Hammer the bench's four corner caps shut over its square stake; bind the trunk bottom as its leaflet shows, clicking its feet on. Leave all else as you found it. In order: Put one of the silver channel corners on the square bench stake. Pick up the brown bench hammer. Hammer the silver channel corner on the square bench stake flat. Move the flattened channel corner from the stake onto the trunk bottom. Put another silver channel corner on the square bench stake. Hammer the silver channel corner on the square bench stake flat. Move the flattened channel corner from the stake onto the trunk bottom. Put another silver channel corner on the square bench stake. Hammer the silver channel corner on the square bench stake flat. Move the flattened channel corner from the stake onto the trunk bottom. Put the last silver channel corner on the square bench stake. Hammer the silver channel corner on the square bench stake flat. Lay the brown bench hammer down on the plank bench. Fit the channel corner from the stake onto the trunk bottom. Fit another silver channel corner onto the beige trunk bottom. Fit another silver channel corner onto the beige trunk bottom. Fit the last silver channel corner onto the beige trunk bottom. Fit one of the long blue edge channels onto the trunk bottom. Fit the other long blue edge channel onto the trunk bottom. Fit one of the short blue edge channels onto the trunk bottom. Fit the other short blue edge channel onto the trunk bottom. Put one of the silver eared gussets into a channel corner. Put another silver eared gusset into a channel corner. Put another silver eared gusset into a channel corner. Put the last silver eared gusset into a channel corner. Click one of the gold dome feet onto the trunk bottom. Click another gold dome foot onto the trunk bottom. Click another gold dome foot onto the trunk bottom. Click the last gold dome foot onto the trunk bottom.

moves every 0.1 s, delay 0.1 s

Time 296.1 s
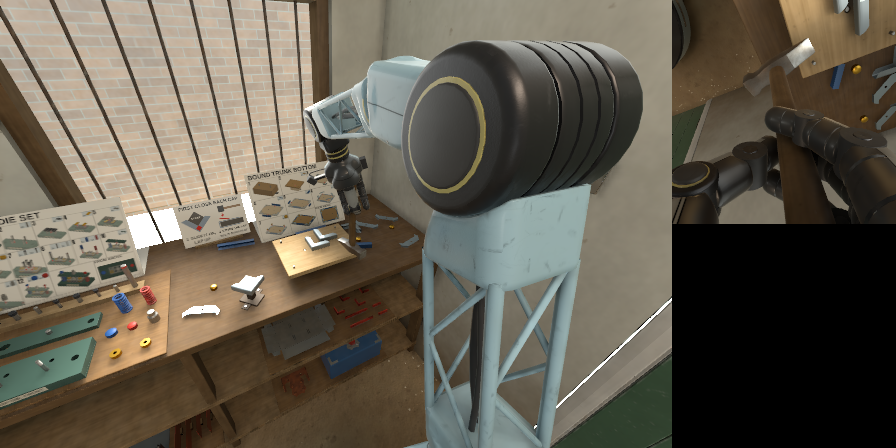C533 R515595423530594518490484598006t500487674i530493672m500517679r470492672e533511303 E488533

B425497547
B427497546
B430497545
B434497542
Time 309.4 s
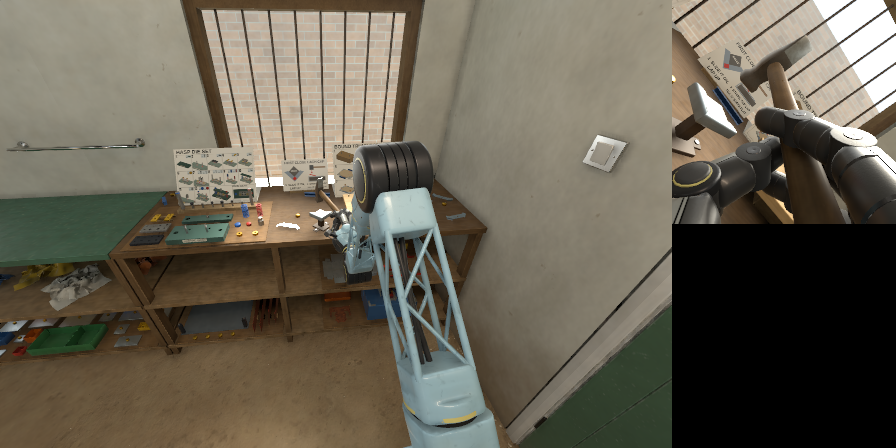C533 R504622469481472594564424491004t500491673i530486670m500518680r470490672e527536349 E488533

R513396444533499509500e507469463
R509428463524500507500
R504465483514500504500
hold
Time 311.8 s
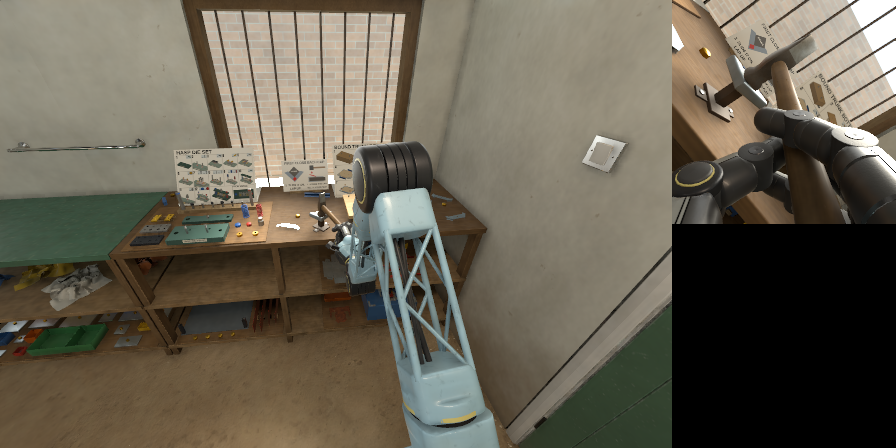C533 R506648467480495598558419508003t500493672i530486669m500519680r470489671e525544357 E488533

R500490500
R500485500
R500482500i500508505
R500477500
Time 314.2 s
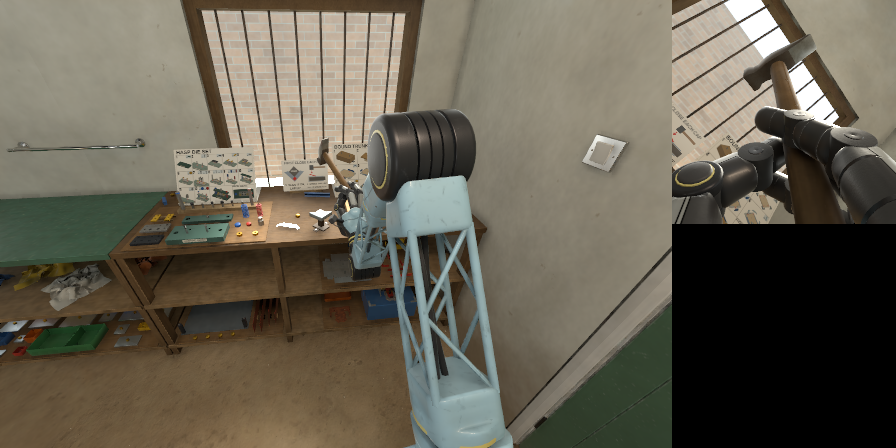C533 R509594453483451585567431473003t500493673i530486670m500519680r470490671e529528338 E488533

R501483496509500503500e499499503
R498511508500500501500
R495545522490500499500
R492594536476500495500
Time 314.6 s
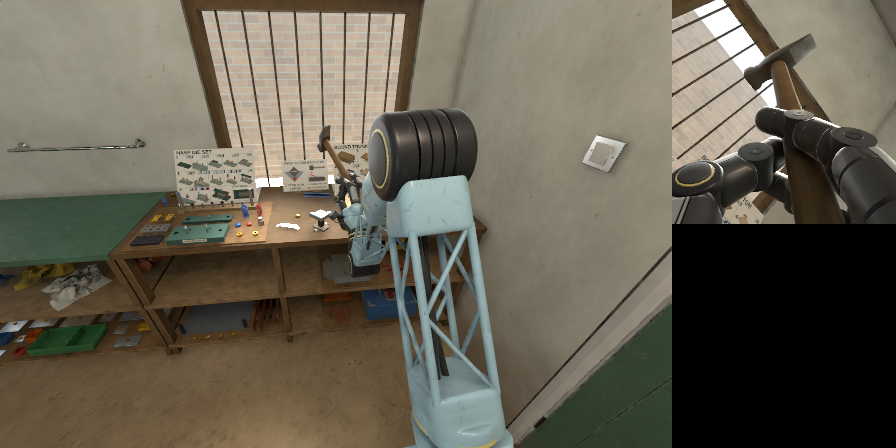C533 R509589452484443581568435468003t500493672i530486670m500519680r470490671e529528339 E488533

R491629541465500492500
R492653532459500490500
R495640520463500491500e488534535
R495542521488500498500
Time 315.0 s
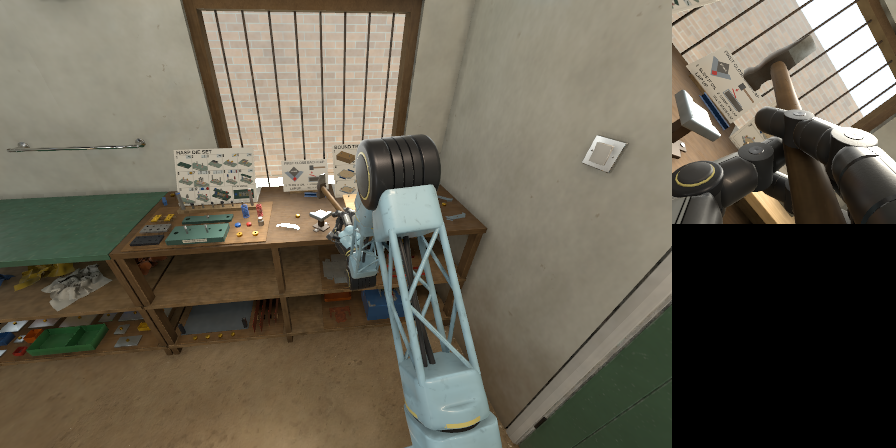C533 R505646468480492598558419506003t500493673i530486670m500519680r470490671e524546359 E488533

R493436524516500505500t500516491i500503501m500477491r500500501
R500378496531500509500
R510367458536500510500i500506503m500479492r500499500
R515381439535500510500
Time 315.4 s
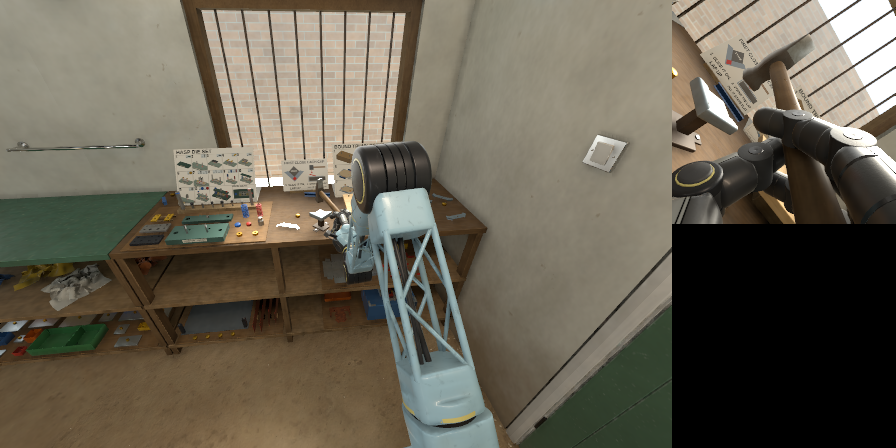C533 R505623470481473594562422491003t500493673i530485669m500519680r470490672e526536349 E488533

R513395445533500509500
R508428464524500507500
R504465484514500504500
R501493498506500502500
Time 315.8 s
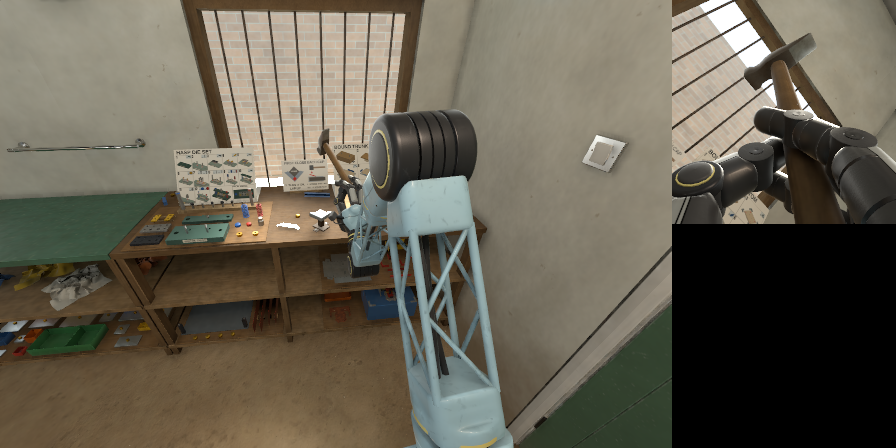C533 R509587451484443580569435467003t500493672i530485669m500519681r470490672e530527338 E488533

Rm500478491r500498499
hold
R499514508495500500500
R496539519485499499500e496501503
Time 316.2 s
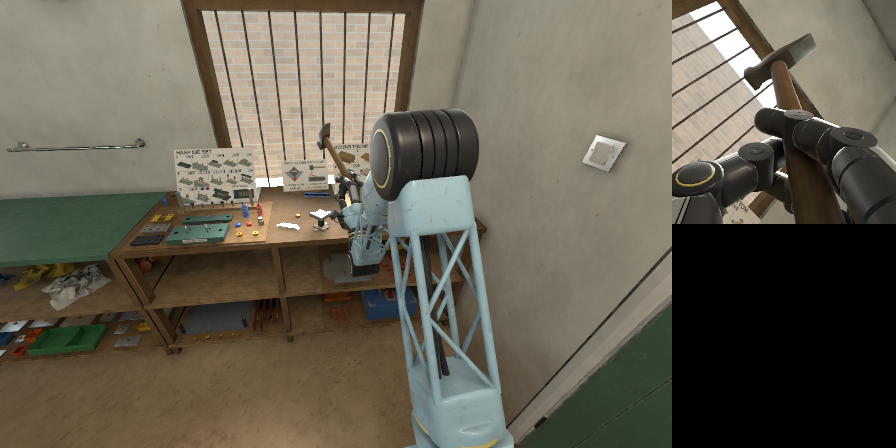C533 R509586451484440579569436465003t500493673i530485669m500519681r470489672e530528339 E488533

R493580532473499496500e493511516
R491620540465500493500e490524533
R493648535460500491500e489533543
R495652522460500491500i500507504r500499499
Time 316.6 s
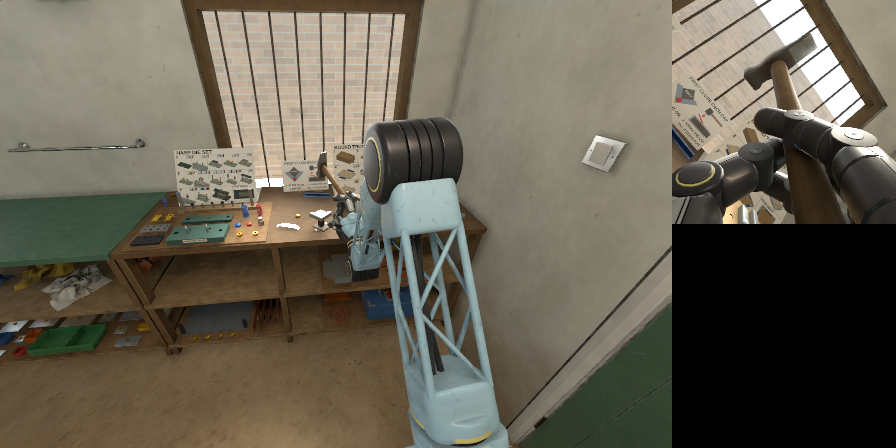C533 R506625465480479596562422495003t500493673i530485669m500519681r470489672e526538351 E488533

R495573519481500496500
R493466528509500503500i500505503r500501500
R494428519516500505500
R501459498507500503500t500516491i500508505r500498499
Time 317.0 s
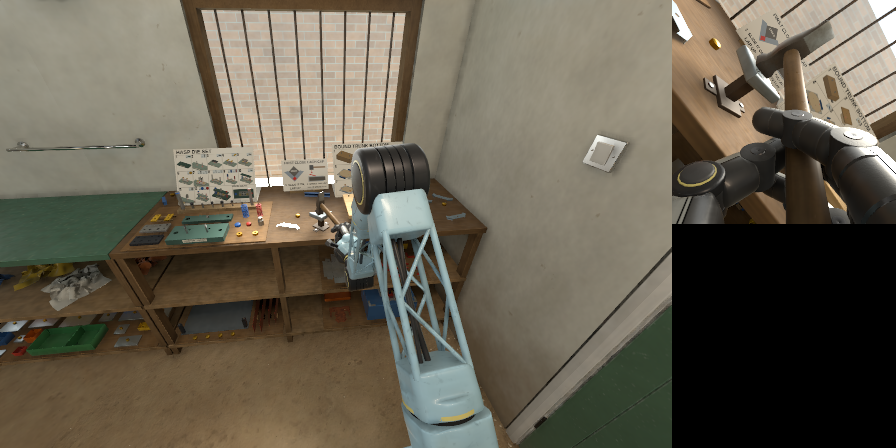C533 R504647473479497598559420510001t500494672i530483668m500519681r470490672e524544357 E488533

R504500482499500501500
R506513478496500500500
R505512483498500500500
R503513491500500500500t500518489i500509505m500479491r500500501
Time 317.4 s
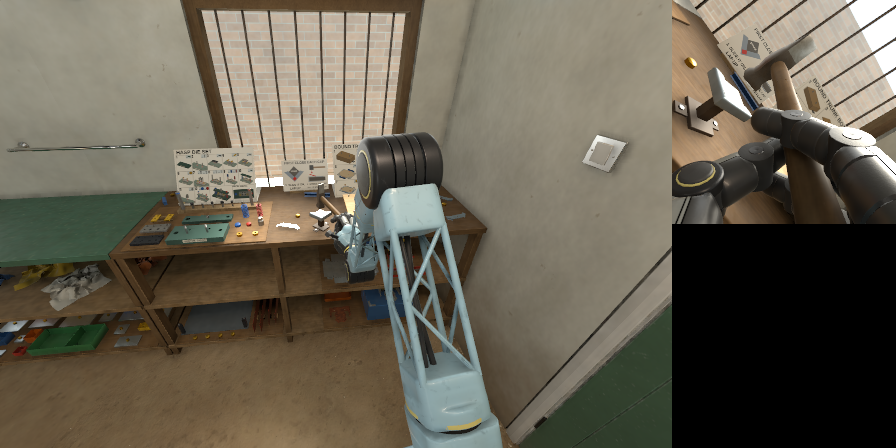C533 R505639469480497598559420510003t500493673i530483668m500519681r470489671e526538351 E488533

R500517498501500501500
R500516499
R500510500r500499499
hold
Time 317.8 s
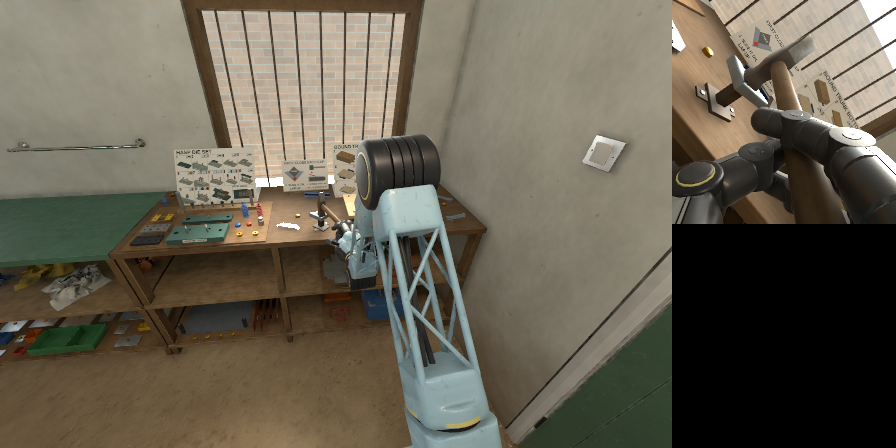C533 R506647467480499598558419512003t500493673i530484668m500519681r470490672e525541355 E488533

R500498500
R500492500
R500487500
R500483500
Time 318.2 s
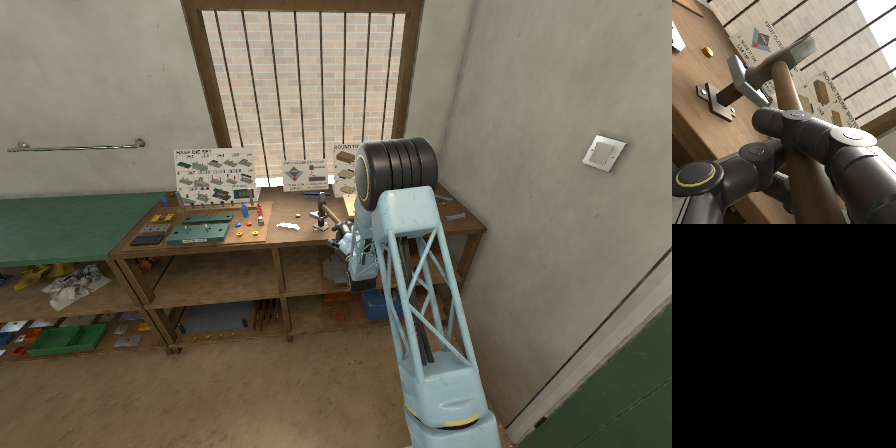C533 R506646467480499598559420511003t500493672i530484668m500519681r470489671e526541354 E488533

R500478500
R500472500502500501500
R500471500t500518490i500510506
R500475500
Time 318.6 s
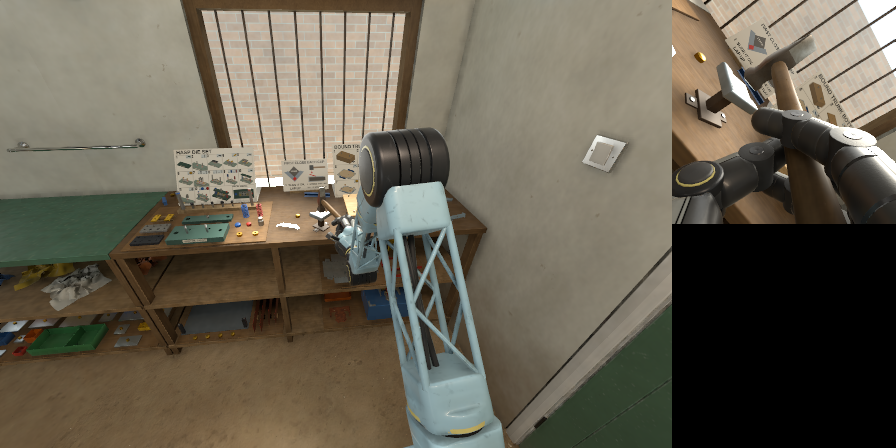C533 R505637467480500598558419512003t500493672i530484668m500519681r470489671e528533346 E488533

R500484500
R500492499503500502500
hold
hold
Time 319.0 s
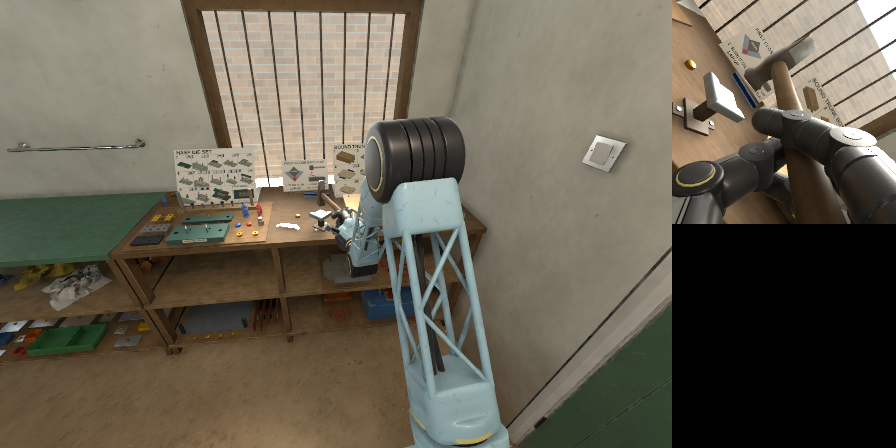C533 R505632467480500598558419512003t500493673i530484668m500519681r470489671e528531343 E488533

R500491497507500503500
R501481493510500503500
R502470489514500504500
R503463486518500505500e498495496
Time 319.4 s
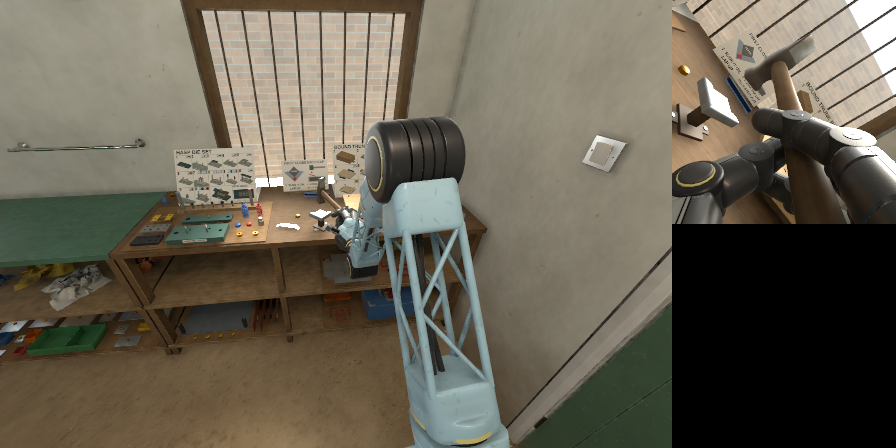C533 R506628466480495598559419508003t500493673i530484668m500519681r470489671e528531342 E488533

R504455483522500506500e497496497
R504448480525500507500e499496498
R505444480526500507500e500496499
R504447482525500507500e500498501
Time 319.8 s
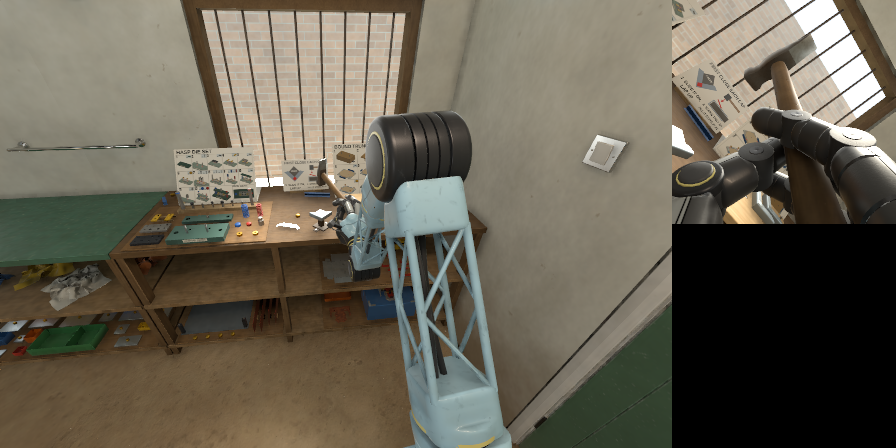C533 R507607457481468593564424487003t500493673i530484668m500519681r470489671e529528339 E488533

R503455485522500506500e499499502
R503463487519501505500e499500503
R503472490515501504500e499500503
R501483495511500503500t500519489i500511506r500499499e499501505
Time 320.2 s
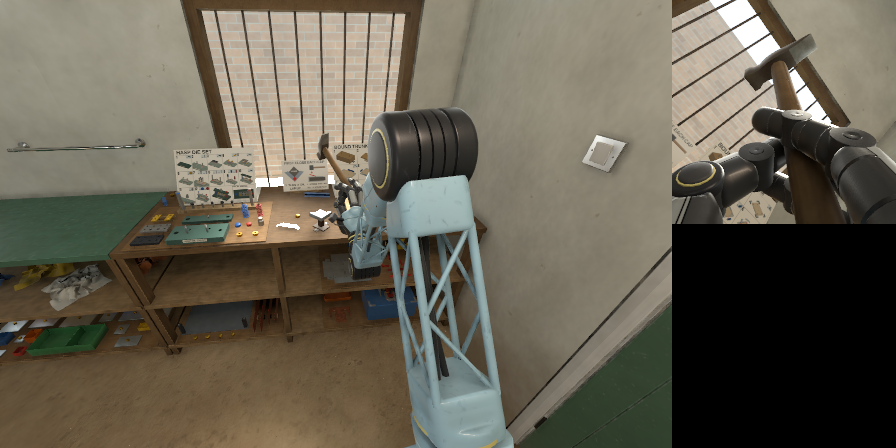C533 R509591451483447583568432471003t500493673i530484668m500519681r470489671e529527338 E488533

R498511508501500501500e497506512
R495546523490500499500e495513521
R492594536476500495500e491524533
R491630541466500492500e489532540
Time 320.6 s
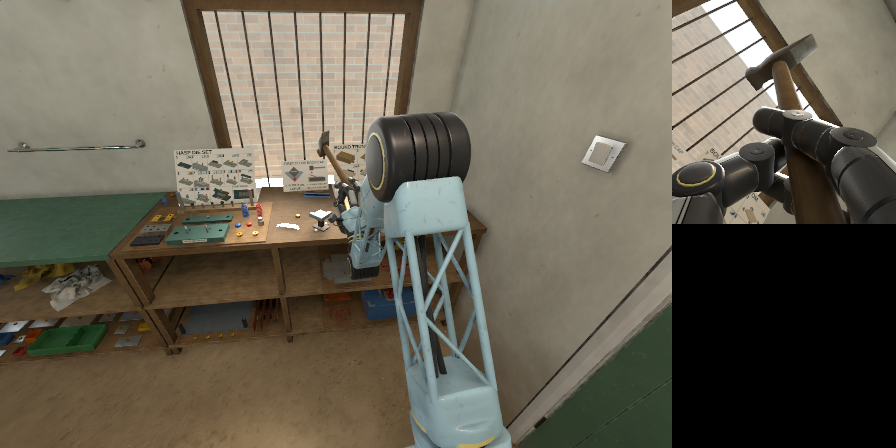C533 R508600456483452586567430474003t500494672i530484669m500519681r470489671e527533345 E488533

R493654532460500491500e488537543
R495641520463500492500e490534537
R495542520489500498500
R493444527514500504500t500515491i500505503m500475490r500501501
